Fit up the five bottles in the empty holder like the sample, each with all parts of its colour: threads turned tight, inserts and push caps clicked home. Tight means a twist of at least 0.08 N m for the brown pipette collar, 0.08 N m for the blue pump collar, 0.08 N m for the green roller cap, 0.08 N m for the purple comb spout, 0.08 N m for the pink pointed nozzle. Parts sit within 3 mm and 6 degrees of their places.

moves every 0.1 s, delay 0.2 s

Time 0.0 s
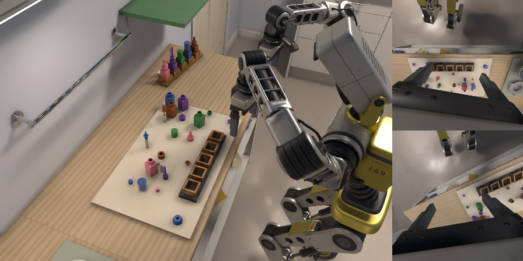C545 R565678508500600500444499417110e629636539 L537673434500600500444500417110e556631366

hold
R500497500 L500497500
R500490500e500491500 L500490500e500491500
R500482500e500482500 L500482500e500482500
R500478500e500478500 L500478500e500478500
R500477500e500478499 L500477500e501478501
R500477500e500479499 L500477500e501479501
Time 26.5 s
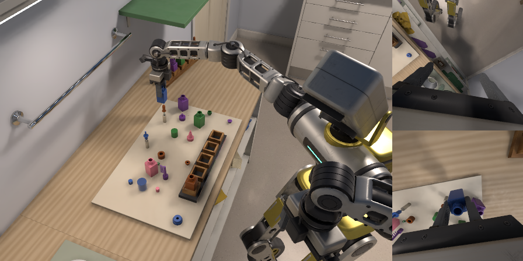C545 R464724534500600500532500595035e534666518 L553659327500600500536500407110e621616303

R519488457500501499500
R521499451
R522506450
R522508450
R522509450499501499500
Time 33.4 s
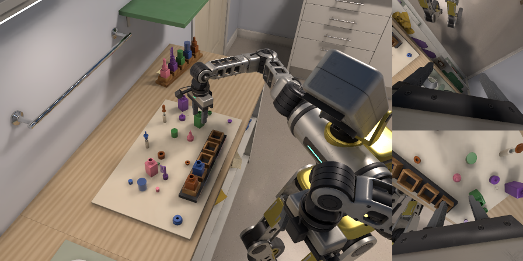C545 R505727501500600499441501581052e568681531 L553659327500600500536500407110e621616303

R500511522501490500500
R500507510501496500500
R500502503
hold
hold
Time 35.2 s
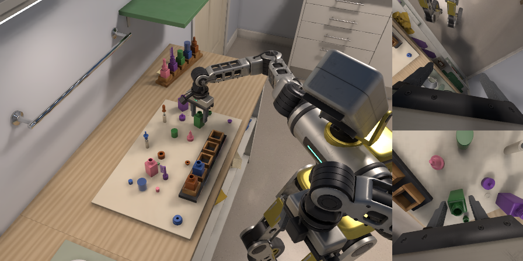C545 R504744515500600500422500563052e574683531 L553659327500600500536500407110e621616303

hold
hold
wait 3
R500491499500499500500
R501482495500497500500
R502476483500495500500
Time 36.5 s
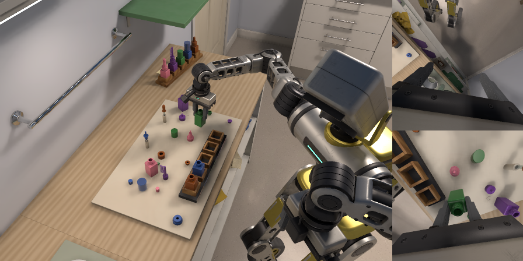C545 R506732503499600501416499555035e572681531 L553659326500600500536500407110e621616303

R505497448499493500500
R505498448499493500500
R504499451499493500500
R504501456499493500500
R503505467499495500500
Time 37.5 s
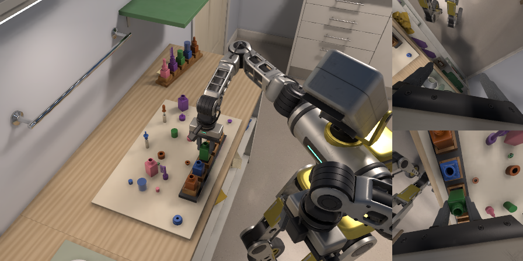C545 R510732459500600500407500536035e541668523 L553659327500600500536500407110e621616303

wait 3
R500501500
R500503500
R500505500
R500505500
R500505500
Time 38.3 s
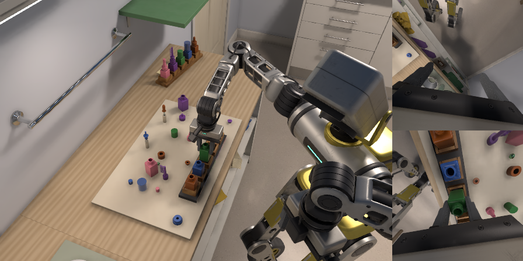C545 R510733458500600500407500536035e541668523 L553659327500600500536500407110e621616303

R500505500
R500505500
R500505500
R500505500
R500505500
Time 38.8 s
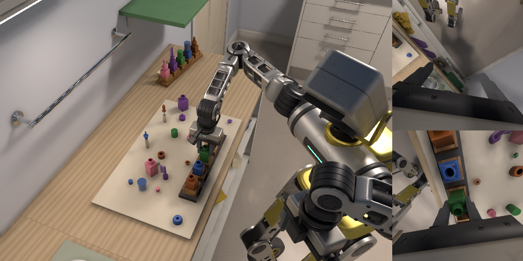C545 R510736458500600500407500536035e540668523 L553659327500600500536500407110e621616303

R500505500
R500505500
R500505500
R500504500
R500503500
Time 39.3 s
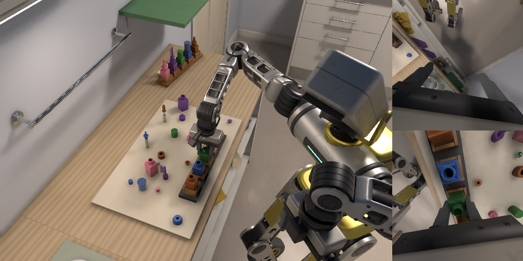C545 R510739458500600500407500536035e540669522 L553659327500600500536500407110e621616303

hold
hold
R500501500500500500514
hold
hold
hold
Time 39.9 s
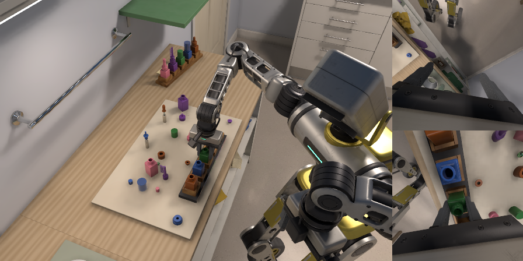C545 R510740458500600500407500536036e539669522 L553659327500600500536500407110e621616303

hold
hold
R500493500
R500484500
R500476500
R499472503500500500503
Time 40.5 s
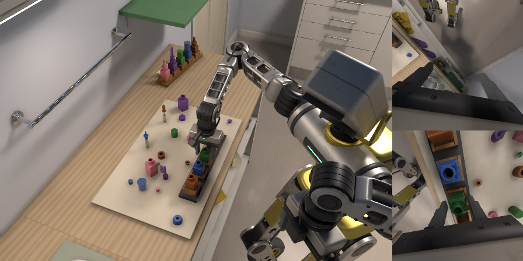C545 R510738458500600500407500536049e540669522 L553659327500600500536500407110e621616303

R495476516500496500500
R491484531500491499500
R488492544500486499500
R486497552500482500500e534517511
R485499555500481500500e531518509
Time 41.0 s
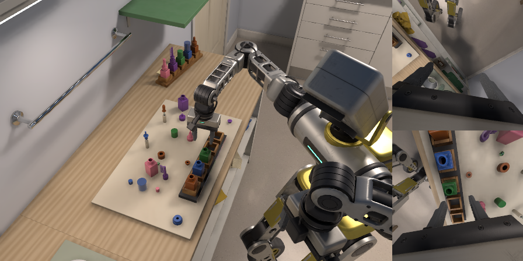C545 R507726468500600500404500526052e547670526 L553659327500600500536500407110e621616303

R484500555500480500500e525513506
R484501556501480500500e517508503
R484500556501480500500e512505502
R484500555500480500500e507503501
R484500556501480500500e501501500
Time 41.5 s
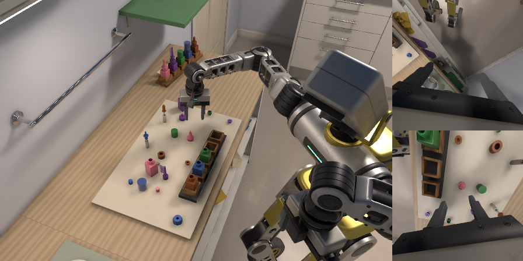C545 R499726499500600500401500490052e562678530 L553659327500600500536500407110e621616303

R484500556501480501500
R484500555501480501500
R484503553501480500500
R485507548501481500500
R489513534501487501500
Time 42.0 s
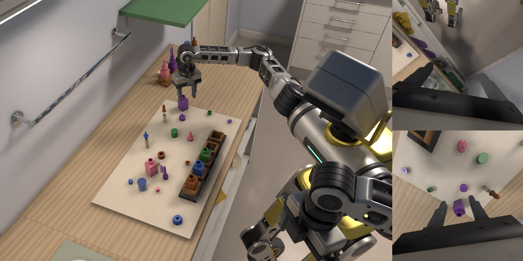C545 R490726529500600499411500454052e562678530 L553659327500600500536500407110e621616303

R493515519501493501500
R496510508
R498503502
R500500501501500500500
R500500500
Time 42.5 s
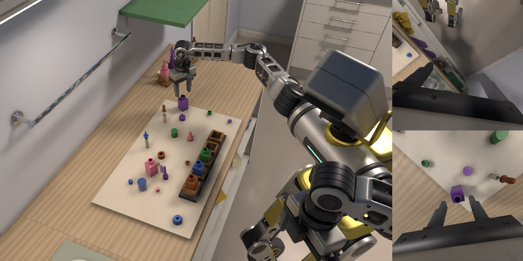C545 R486731542500600499421500439052e557674529 L553659327500600500536500407110e621616303

hold
hold
hold
R500508500
R500516500
R500520500
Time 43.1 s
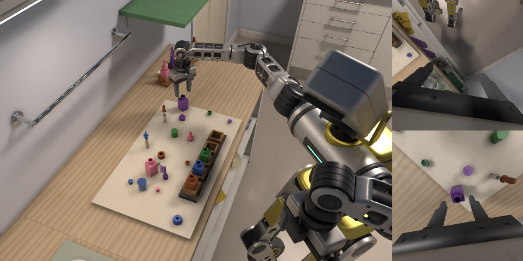C545 R486731542500600500421500439052e557674529 L553659327500600500536500407110e621616303

R500521500e497502499
R500519500e498503499
R499514500
R500508500
hold
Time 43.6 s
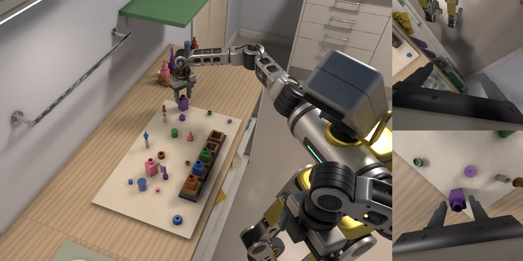C545 R486742542500600500421500439052e556675529 L553659327500600500536500407110e621616303

hold
R500500500500500500472
hold
hold
hold
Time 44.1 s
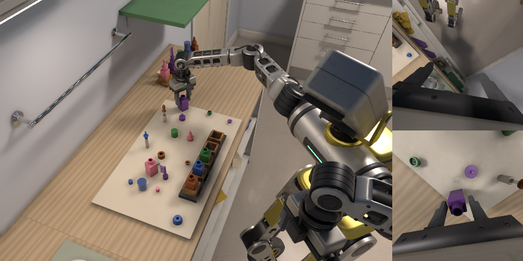C545 R486744542500600500421500439035e555675529 L553659327500600500536500407110e621616303

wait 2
R501490499500497500500
R502479495500495500500
R506471484500493500500
R512469472500490500500
R517477460500489500500e519511503
